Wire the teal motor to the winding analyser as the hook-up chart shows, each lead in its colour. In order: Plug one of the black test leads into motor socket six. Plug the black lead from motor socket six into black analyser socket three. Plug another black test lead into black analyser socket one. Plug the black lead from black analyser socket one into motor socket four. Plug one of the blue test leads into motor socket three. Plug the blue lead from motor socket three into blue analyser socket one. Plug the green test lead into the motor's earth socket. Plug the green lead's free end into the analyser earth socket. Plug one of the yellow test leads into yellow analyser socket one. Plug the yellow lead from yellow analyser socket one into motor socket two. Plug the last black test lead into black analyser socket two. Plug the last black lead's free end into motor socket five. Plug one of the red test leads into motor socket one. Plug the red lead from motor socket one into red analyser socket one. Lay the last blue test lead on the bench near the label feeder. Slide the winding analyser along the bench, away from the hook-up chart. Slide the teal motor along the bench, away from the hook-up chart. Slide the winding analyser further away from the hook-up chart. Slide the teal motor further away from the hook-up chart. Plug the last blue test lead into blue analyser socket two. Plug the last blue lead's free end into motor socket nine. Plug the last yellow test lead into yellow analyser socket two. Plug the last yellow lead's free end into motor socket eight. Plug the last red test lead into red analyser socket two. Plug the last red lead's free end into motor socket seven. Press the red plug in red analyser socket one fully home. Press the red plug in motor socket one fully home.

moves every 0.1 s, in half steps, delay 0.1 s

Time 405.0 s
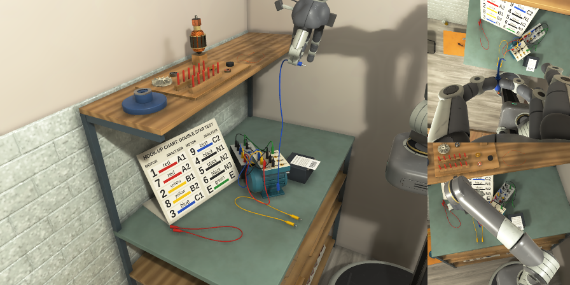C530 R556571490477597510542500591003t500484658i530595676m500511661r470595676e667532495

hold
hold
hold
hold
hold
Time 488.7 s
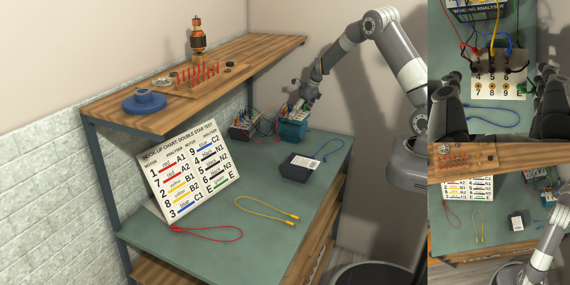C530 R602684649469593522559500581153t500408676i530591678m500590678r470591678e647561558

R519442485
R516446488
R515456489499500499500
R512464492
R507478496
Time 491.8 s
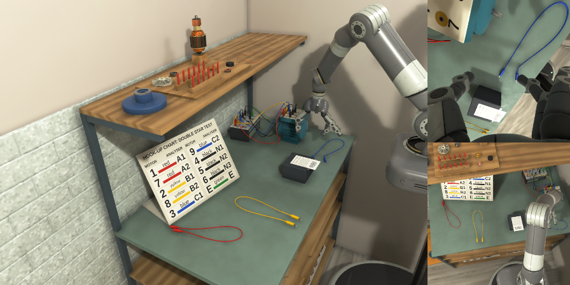C530 R610698606497600498594502465087t500437676i530621660m500547677r470625657e622560538

R498570456498552486500t500510500m500488485e437546485
R498560472499532490500t500510500m500489489e456540497
R502546487500512497500t500509498m500490495e477528508
R503524497t500512490m500491498e491514508
R501508499500500500500t500512486e500504503
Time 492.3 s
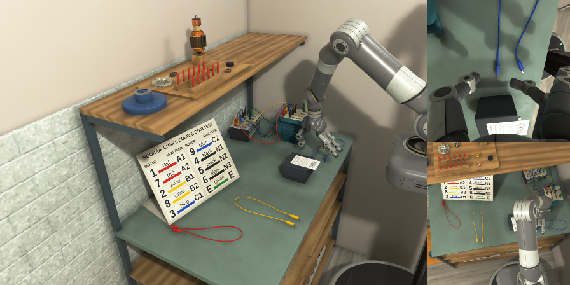C530 R610714597504600496577495437056t500450675i530621660m500529661r470625657e612569537

Rt500512484m500495500
Rt500511489m500495500
Rt500508494
Rt500506499
Rt500505501
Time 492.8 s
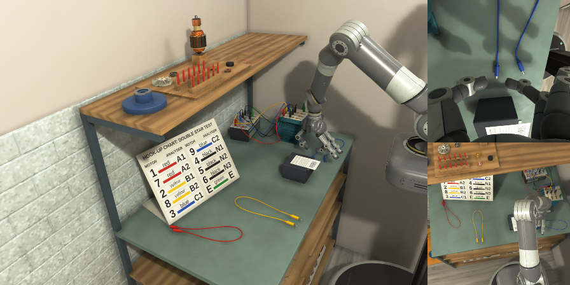C530 R610714597504600496577495437030t500468657i530621660m500521660r470625657e612569537

Rt500506501
Rt500506500
Rt500505500
Rt500501499m500497499r500499501
Rt500503498i500500499m500492496r500495505
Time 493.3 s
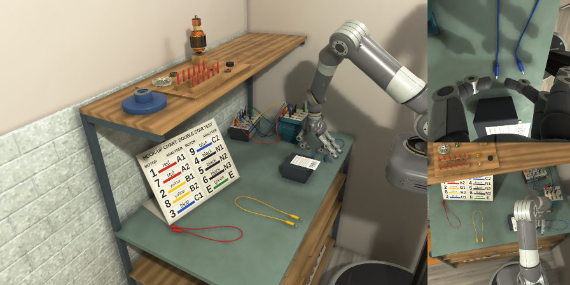C530 R610714597504600496577495437023t500475658i530621660m500521660r470625657e612569537

Rt500501499i500503497m500497499r500499500
R503514503t500499501i500504496m500502501r500501499
R505536509t500501501i500503497
R507546510i500503497
R504544507
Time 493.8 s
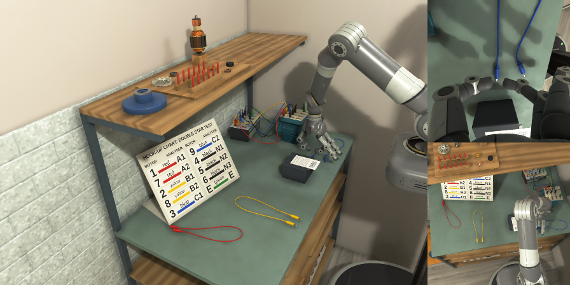C530 R611720598504600496577494437020t500476658i530618662m500519660r470625657e610573541

R503534503i500503497
R500526500
R501518501
Ri500505496
Ri500506495
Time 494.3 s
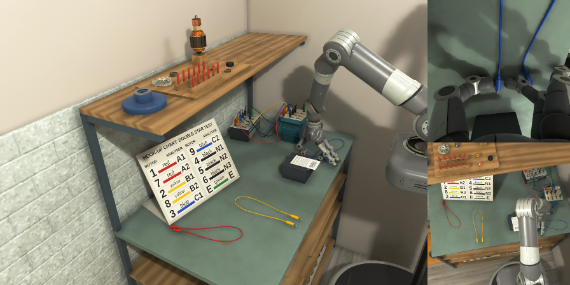C530 R611727599504600496577495437019t500478657i530616665m500520660r470625657e609578544

hold
Ri500507494m500499500
Rt500504501m500495500
hold
Rt500504501m500495500
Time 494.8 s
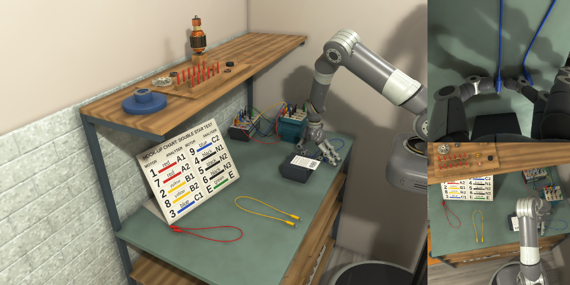C530 R611727599504600497577495437015t500479657i530623658m500518660r470625657e610577544

Rt500503501m500495500
Rt500503501m500495500
Rt500503501m500495500
Rt500501499i500499500m500495497r500499501
Rt500507495i500496503m500486491r500493506
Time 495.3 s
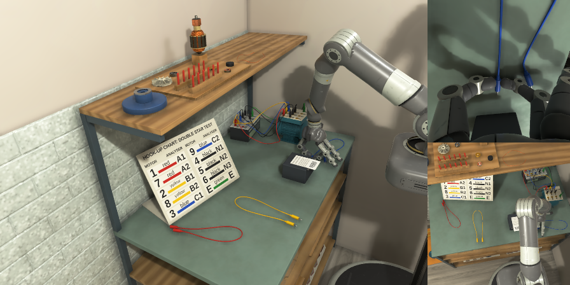C530 R611727599504600497577495437007t500483658i530625657m500513661r470625657e610577544

Rt500513491i500493506m500477484
Rt500514491i500492506m500477484r500492506
Rt500515492i500492506m500477485r500492506
Ri500492506r500492506
Ri500492505r500492505
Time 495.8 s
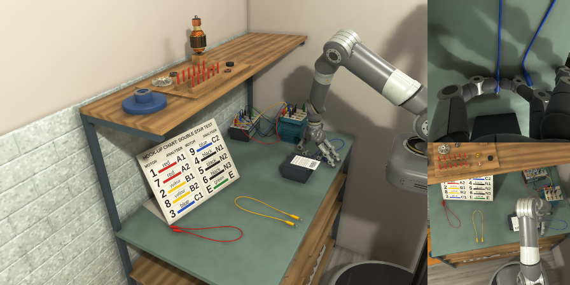C530 R611727599504600497577495437003t500484656i530615665m500510659r470615665e609578544

Ri500492505m500478486r500492505
Rt500513492i500492505r500492505
R496486501504498502500i500492505r500492505
R493460501507498505500
R483428505514498506500i500492505r500492505
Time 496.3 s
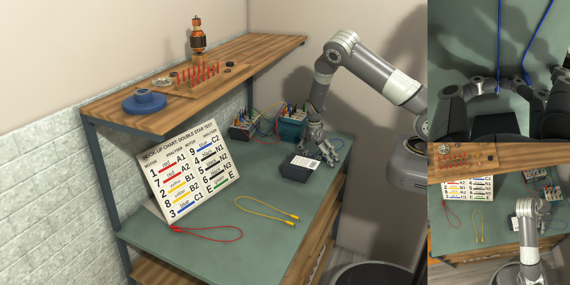C530 R611725599504600498578496437003t500484656i530605671m500510659r470605671e610574542

R471406510524496511500t500514492i500493504m500477485r500494503
R456404514531494513500
R445410518533490513500
R440418520536482513500t500515491i500498501m500476484r500497501
R438426521539474510500
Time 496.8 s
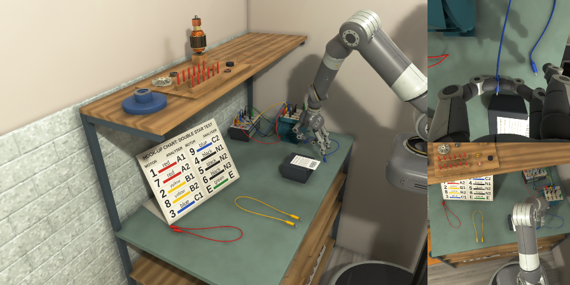C530 R601702603494598520580517443003t500484657i530598675m500510659r470598675e617558527

R441436522541470509500
R443442520542468507500
R447444522542468505500
R447446522544468503500e551480526
R444448525548468502500e530492524
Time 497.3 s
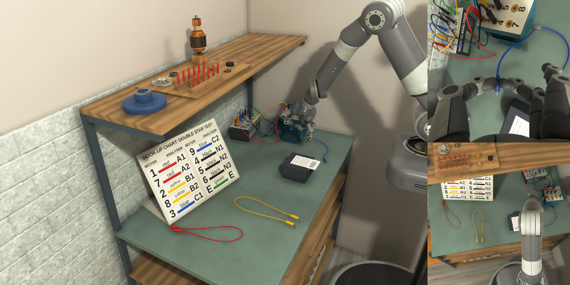C530 R583683610474581553590540483003t500485657i530597676m500510659r470596676e634547525

R441450527550468501500e506502516
R439452534550470498500e484512512
R437452544551474496500
R438454557551480494500
R438458568551486491500
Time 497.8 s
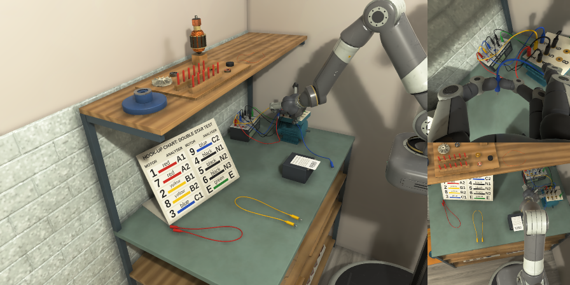C530 R566668621458551575590534527003t500485657i530597676m500510659r470596676e629550528

R439464578547492489500
R442470588543496490500
R444484595540498490500
R448502600537502490500
R451528594531504493500
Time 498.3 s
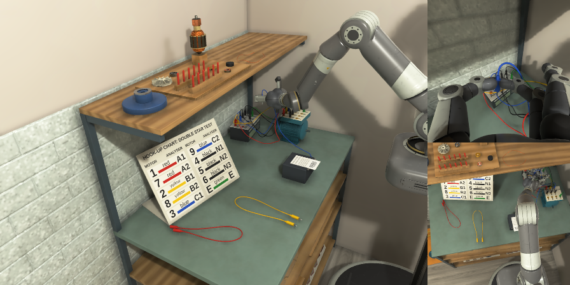C530 R551659641456524587590513542003t500485657i530597676m500511659r470596676e616563534

R457552586526504495500
R467574576520504498500
R476592566515504502500e457634548
R481600550513502505500e467632538
R484604536507500505500
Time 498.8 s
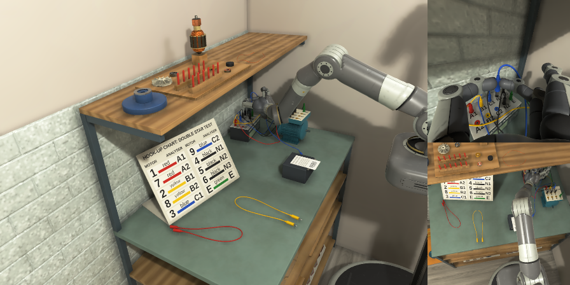C530 R540673664460505592592500540003t500485657i530597676m500511659r470596676e601594546

R492590527504500502500
R495570518501500501500
R497544508t500516491i500499500m500474483r500499501
R500520503
hold
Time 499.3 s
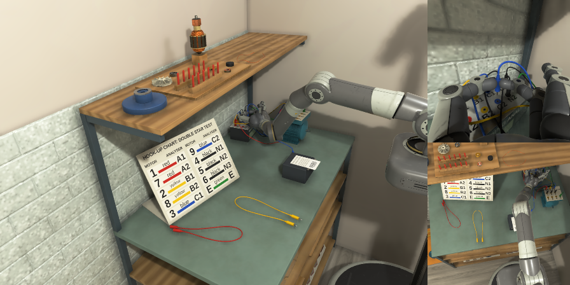C530 R537694671460500592592500540003t500485657i530596676m500510660r470596676e598618553

Ri500499500m500474482
hold
hold
hold
hold
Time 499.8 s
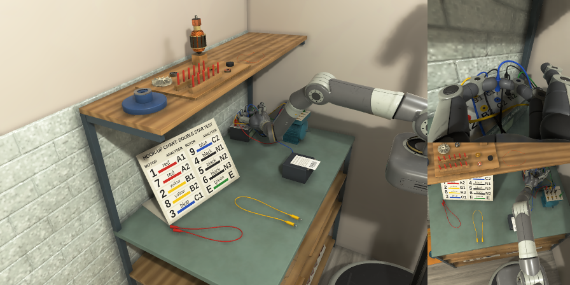C530 R537694671460500592592500540003t500485657i530595676m500510660r470595676e598618553

hold
hold
hold
hold
hold
hold
